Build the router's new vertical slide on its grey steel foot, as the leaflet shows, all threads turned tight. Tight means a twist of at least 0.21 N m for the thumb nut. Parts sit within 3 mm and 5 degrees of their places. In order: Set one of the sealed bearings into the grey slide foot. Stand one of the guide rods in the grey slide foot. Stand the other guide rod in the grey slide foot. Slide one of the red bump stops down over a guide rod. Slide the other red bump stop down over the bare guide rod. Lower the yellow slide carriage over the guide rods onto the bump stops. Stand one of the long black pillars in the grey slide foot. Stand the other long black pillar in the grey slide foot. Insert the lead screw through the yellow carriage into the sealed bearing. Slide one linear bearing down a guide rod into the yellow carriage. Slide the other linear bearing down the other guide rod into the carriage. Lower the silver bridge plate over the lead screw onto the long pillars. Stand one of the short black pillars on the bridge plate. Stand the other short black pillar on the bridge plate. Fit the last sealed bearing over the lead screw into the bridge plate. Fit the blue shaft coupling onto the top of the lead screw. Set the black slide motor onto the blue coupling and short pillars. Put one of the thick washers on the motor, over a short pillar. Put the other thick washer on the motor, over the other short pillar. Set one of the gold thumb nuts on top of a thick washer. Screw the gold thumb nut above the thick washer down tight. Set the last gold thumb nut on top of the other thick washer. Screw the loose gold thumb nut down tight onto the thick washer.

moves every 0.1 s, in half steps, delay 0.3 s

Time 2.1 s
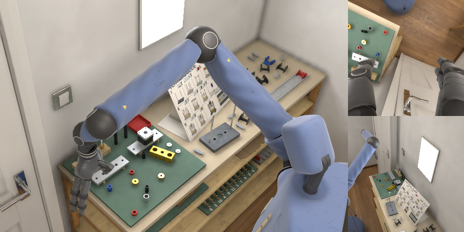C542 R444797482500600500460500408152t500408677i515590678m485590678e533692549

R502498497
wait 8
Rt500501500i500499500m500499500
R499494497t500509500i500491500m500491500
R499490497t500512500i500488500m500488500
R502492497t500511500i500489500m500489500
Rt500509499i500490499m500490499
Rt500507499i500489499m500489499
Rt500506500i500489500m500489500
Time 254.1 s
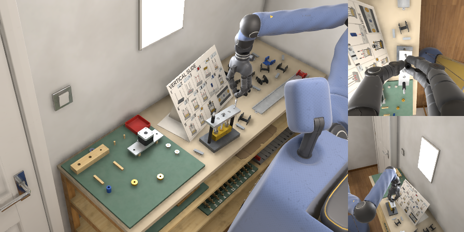C542 R586803627504600496566494425001t500487676i515510678m485510678e689702631

R501508498
R501508498
R501508496
R499508496
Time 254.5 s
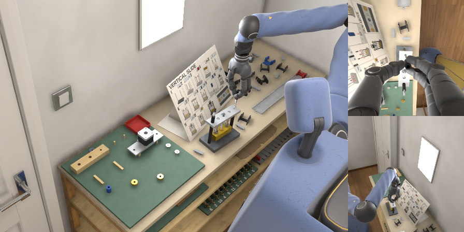C542 R585805627505600495566493425001t500487676i515510678m485510678e689703631

R499506498
hold
R501498496
hold
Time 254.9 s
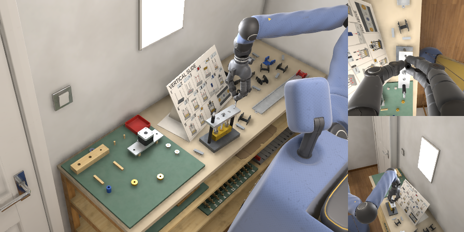C542 R585807627505600495566493425001t500487676i515510678m485510678e689704632

hold
hold
R499514498
R499532498e498514508
R501544496
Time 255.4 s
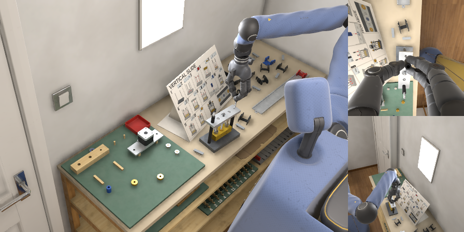C542 R585808627505600495566493425000t500487676i515510678m485510678e689705632

R501542496
R501534496
R499522498
R499510496
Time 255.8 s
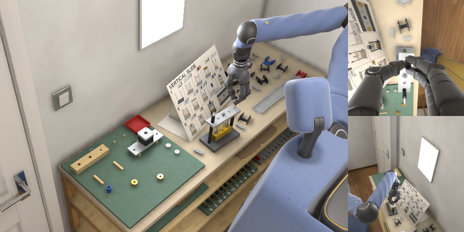C542 R585814627505600495566493425000t500487676i515510679m485510678e688707633

hold
hold
hold
hold
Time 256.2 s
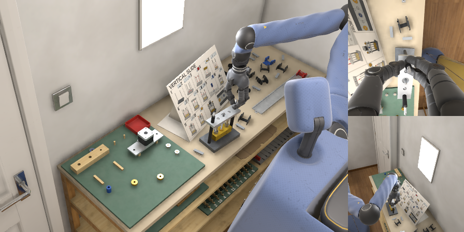C542 R585820627505600495566493425000t500487676i515510679m485510678e687709635

Rt500501500i500499500m500502501
Rt500482507i500517506m500518505
Rt500451508i500551507m500539508
Rt500434502i500563503m500567502
Rt500447497i500562494m500553499
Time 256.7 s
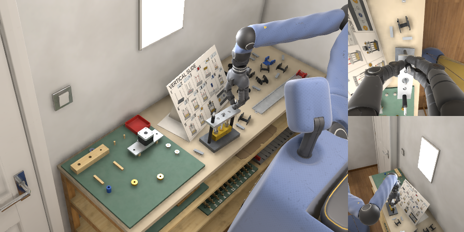C542 R585820627505600495566493425002t500486677i515510679m485511678e687710635

Rt500466493i500539492m500534496
Rt500483495i500522494m500523494
Rt500489496i500509497m500515495
hold
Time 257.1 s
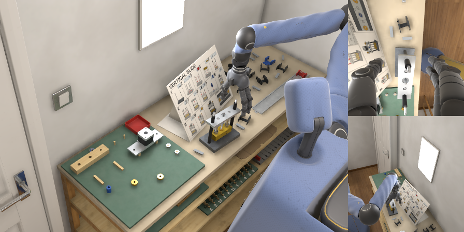C542 R585820627505600495566493425130t500422681i515576683m485573684e687710635

R501484498t500505498i500493499m500495498
R501462498t500511499i500489499m500489499e509486490
R499432496t500511500i500489500m500489500
R500406494t500510500i500489500m500489500
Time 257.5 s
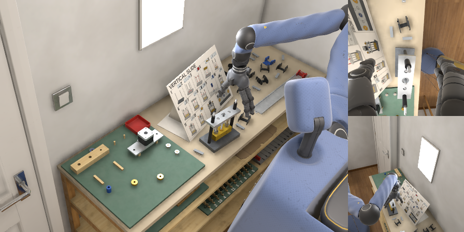C542 R585820627505600495566493425152t500409677i515590678m485590678e687710635

R494394492t500508500i500488500m500489500e504458478
R484394492501504498500t500507500i500489500m500489500e490442475
R460408488500512500500t500506500i500489500m500489500e469436475
R433428479502520501500t500506500i500489500m500489500
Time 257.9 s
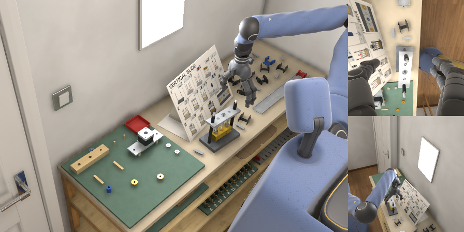C542 R585804627504600495566494425130t500423677i515575678m485575678e689704632

R412452473502526501500t500507500i500489500m500489500
R400478470499528502500t500507500i500489500m500489500
R398494470499530504500t500508500i500488500m500488500e418476506
R398502470501530504500t500509500i500488498m500488498
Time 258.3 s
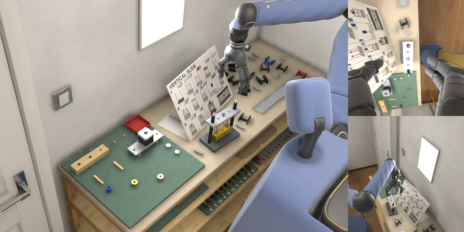C542 R575786624503600496557495418108t500431677i515561678m485561678e682691627

R399504468501530504500t500509499i500488492m500488492
R397508467501530504500t500509499i500488486m500488486
R396510469500530506500t500509499i500488484m500488484e414500507
R396514469498530506500t500512494i500489489m500489489e416502505
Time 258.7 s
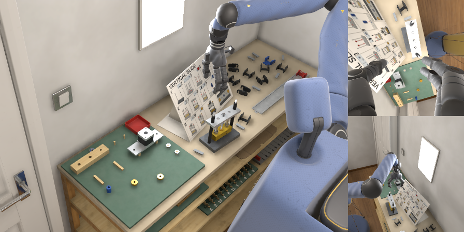C542 R552785618502600496538496408084t500441677i515547677m485547677e662683627

R398516470498530506500t500512490i500489495m500490495e414508505
R398518472500530506500t500512486i500491499m500491499e412514504
R398518472500530506500t500512487i500495499m500494499e413518502
R400520470499530504500t500510492i500497500m500496500e413520500
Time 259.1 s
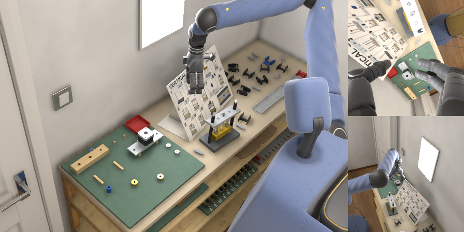C542 R530788612499600496516496401056t500454673i515532661m485532661e642681628

R400520470499530504500t500507496e412522498
R398520470498530506500t500505499m500499500e412524496
R398522470498530506500t500505500i500499500e415526494
R398522470498530506500e414528490
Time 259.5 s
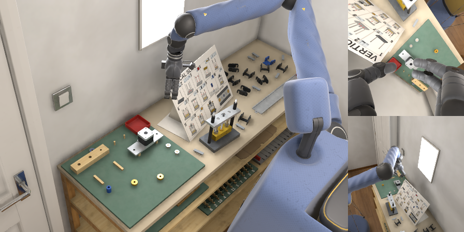C542 R508793606496600496494496400035t500468659i515525660m485525660e621683627

R398520472498530506500t500503500
R400520472498530506500
R400520472498530506500
R398522472499530504500e413534476
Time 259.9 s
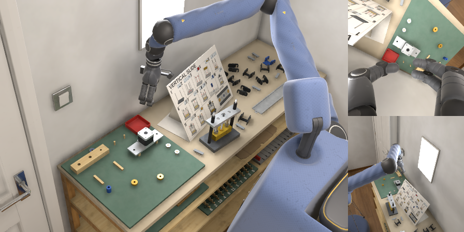C542 R486798600493600496472494404029t500473658i515524660m485524660e601687624

R398522471497530503500e412534471
R398520471497530505500e415538470
R400522472498530506500e417542468
R402526473498530506500e418546466
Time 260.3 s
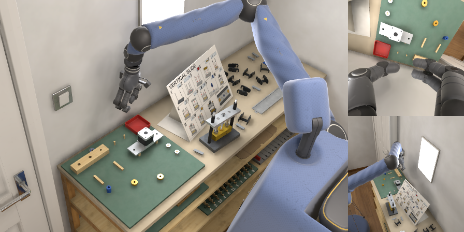C542 R464803594490599496452492413028t500474658i515524660m485524660e581693618

R404536473498528506500e418552466
R409548476497526505500e422558467
R422566482497522503500
R441582489499516504500
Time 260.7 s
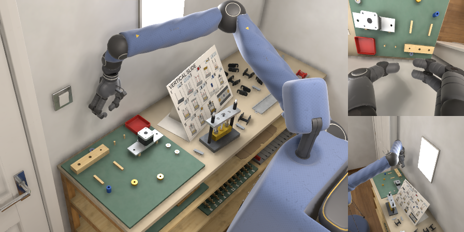C542 R442808588487599496434489425028t500474658i515524660m485524660e563701610

R462596494501510504500
R484604500e475572508
R495604503501502502500e483566510
R498598506e483564508
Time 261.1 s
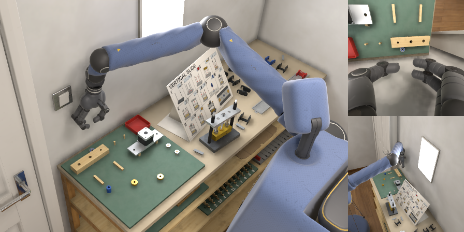C542 R426824585485599496425486436028t500474658i515524660m485524660e548713604

R498582501
R500556500
R500532500
hold
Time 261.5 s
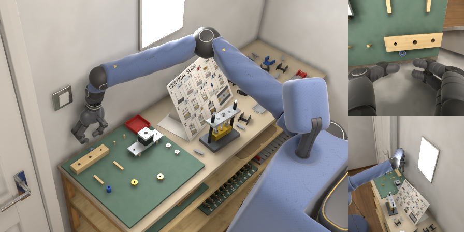C542 R425846586485599497424486437028t500474658i515524660m485524660e543726605

hold
hold
hold
R502514499
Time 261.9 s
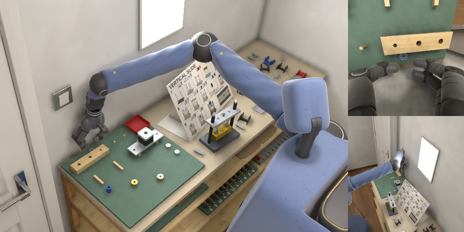C542 R424852586484599497424486437028t500474658i515524660m485524660e542732606

R504532499
R502540499
R501538498
R501532496e491522496
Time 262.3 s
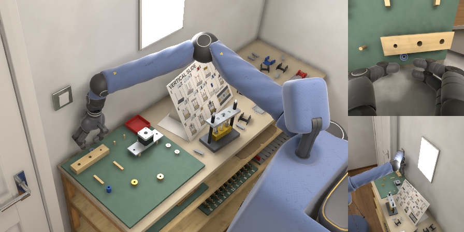C542 R425854586484599497424486437028t500474658i515524660m485524660e542733606

R501522496
R501510496
hold
hold
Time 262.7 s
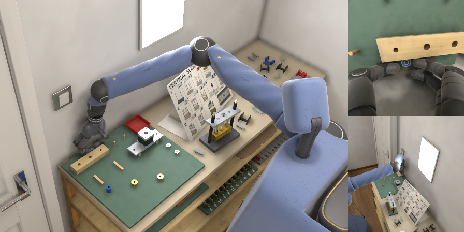C542 R425862586484599497424486437028t500474658i515524660m485524660e541738606

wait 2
Rt500504501i500495500m500495500
hold
Ri500495500m500495500
Rt500503500i500495500m500495500
Rt500503500i500495500m500495500
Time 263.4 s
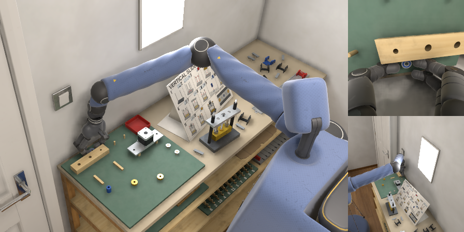C542 R425863586484599497424486437026t500475658i515523660m485523660e541739606

Rt500503500i500495500m500495500
Rt500498500i500500499m500495500
Rm500495500
Rm500495500
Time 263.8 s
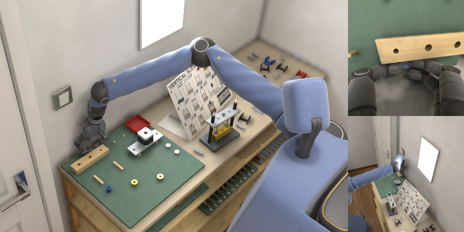C542 R425863586484599497424486437016t500479659i515518661m485517660e541739606

Rm500495500
Rt500502500m500500499
Rt500507497i500495498m500497497
Rt500513494i500491496m500493495
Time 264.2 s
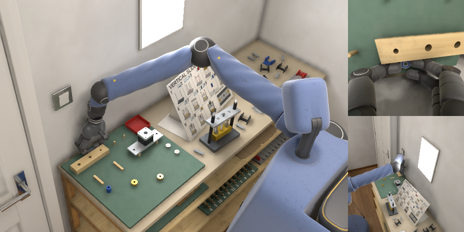C542 R425863586484599497424486437014t500478658i515518660m485511660e541739606

Rt500515492i500487494m500490494
Rm500492496
Rt500514492i500484493m500494498
Rt500514492i500483492
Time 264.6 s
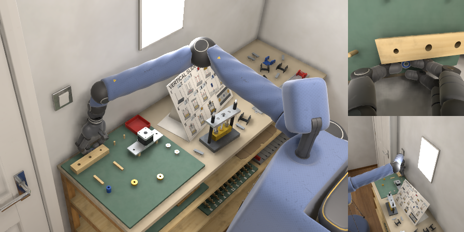C542 R425863586484599497424486437010t500480658i515518660m485507658e541739606

Rt500515492i500482492
Ri500481491m500498500
R501486498
R501466498
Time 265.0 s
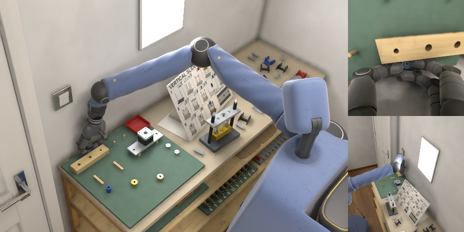C542 R425863586484599497424486437005t500482659i515520661m485499654e541739606

R506438493t500515491i500479490m500497500
R518412488
R538410479e531444514
R566432469e545448526
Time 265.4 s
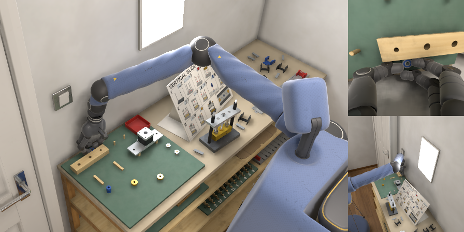C542 R425860586484599497424486437003t500483659i515520662m485498654e541737607

R584458462e553464536
R593482458e554482541
R596498457e552492540
R596508455
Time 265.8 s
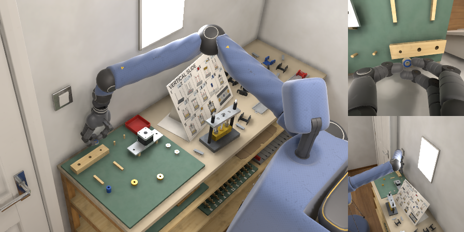C542 R433844582483599498424486437003t500483660i515520662m485497655e549725611

R597510453i500478488m500498498
R598516455e541506531
R596524457e538508528
R592534458e532518527
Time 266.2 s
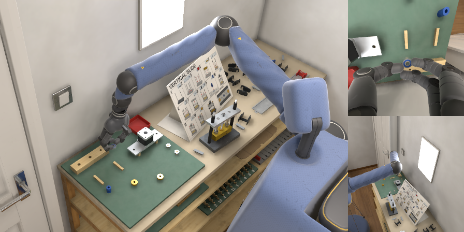C542 R454842574483599498424485437003t500483660i515520662m485497655e562721620

R573550465e519532523
R542570480e498548514
R517572490
R506556493
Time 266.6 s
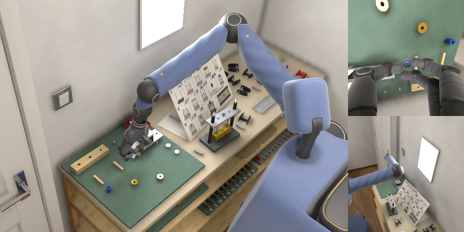C542 R474847565483599497424485437003t500483660i515520662m485497655e570722626

R501530496
hold
hold
R501500498t500512494i500483492m500498499
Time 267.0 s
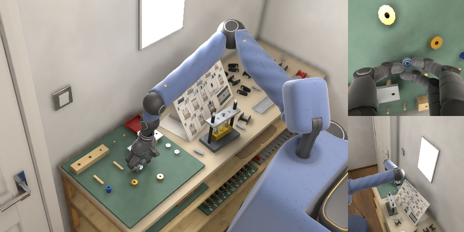C542 R480861562484599497424486437003t500483660i515520662m485497655e569731628

Rt500504498i500494498m500499500
Rt500499500i500501500m500501500
Rt500498500i500502500m500502500
Rt500496500i500504500m500504500
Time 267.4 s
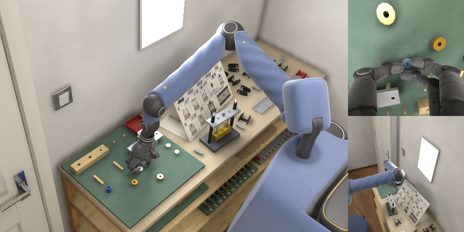C542 R480863562484599497424486437003t500483660i515520662m485497655e569732628

Rt500495500i500505500m500505500
Rt500488500i500510499m500522503
Rt500488500i500506498m500519503
Rt500490501i500501499m500519504
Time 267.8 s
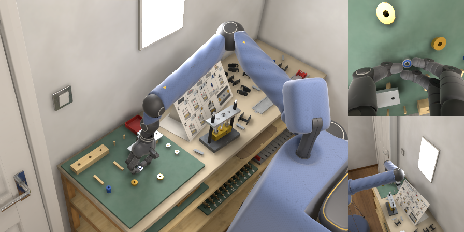C542 R480863562484599497424486437006t500482660i515522662m485499655e569733628

Rt500494500i500496499
Rt500497500
Rm500503501
Rt500500499i500498500
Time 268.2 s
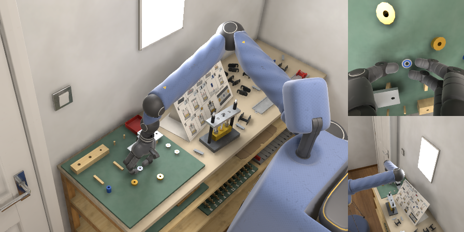C542 R480863562484599497424486437030t500471659i515529661m485518658e569732628

Rt500501500
Rt500502500
Rt500503501
Rt500503501
Rt500503501
hold
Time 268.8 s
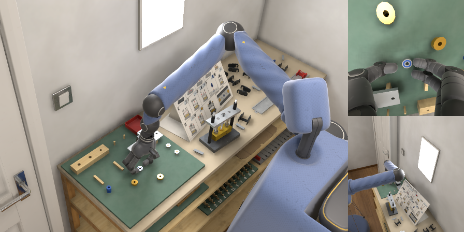C542 R480863562484599497424486437032t500470658i515524660m485524660e569732628

Rt500502500
hold
R501488496i500499500m500499500
R501468496t500504499i500496499m500497499
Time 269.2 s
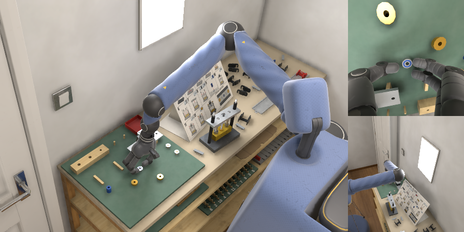C542 R480863562484599497424486437028t500473659i515524660m485524660e569732628

R501448498502494501500t500507497i500493498m500494498e509466496
R501440496502482499500t500502500i500499500m500499500e508454492
R501448496505472497500
R501468496505466495500
R499484496505462495500
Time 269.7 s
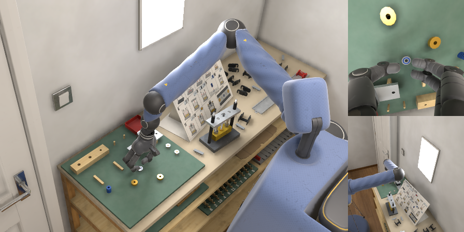C542 R480857562484599497425486436022t500477658i515521660m485521659e570728628

R499492498503462495500
R501494496503462495500
R501496496503462497500e491484487
R501496496503462497500
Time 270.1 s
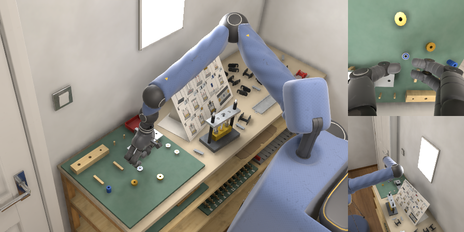C542 R481850562487599497442490419022t500477658i515522660m485522660e570721626

R501496496503462497500
R501496496503462497500
R501496496503462497500
R501496496503462497500
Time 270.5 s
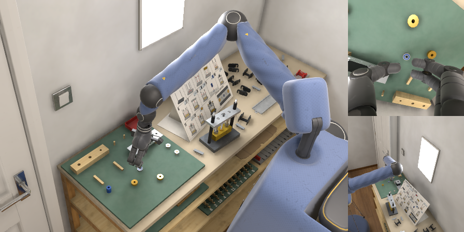C542 R481849562492600496467493406023t500477658i515522660m485522660e568717623

R501496496501462496500e489486487
R502496494501462496500
R501496496501462496500
R501496496501464496500
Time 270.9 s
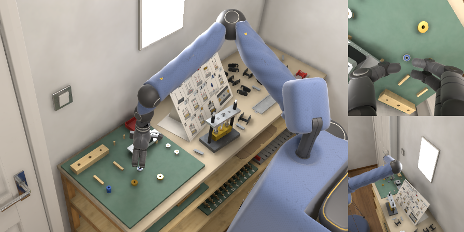C542 R481849561495600496496496400023t500477658i515522660m485522660e566715621

R501494496501464498500
R501496496499462498500e489486485
R501496496499462496500
R501496496499462496500
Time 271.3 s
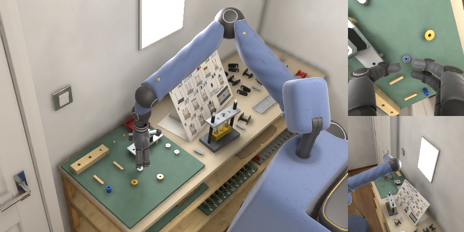C542 R481849561499600495524495403023t500477658i515522660m485522660e564711617

R499496496499462498500
R501500496499464498500
R501504496499464498500
R501510496499470498500
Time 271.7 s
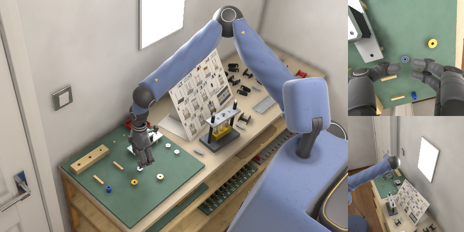C542 R482848561503600495550494414023t500477658i515522660m485522660e562708614

R501516496499480498500
R501516496498488499500
R501506498500496500500
hold
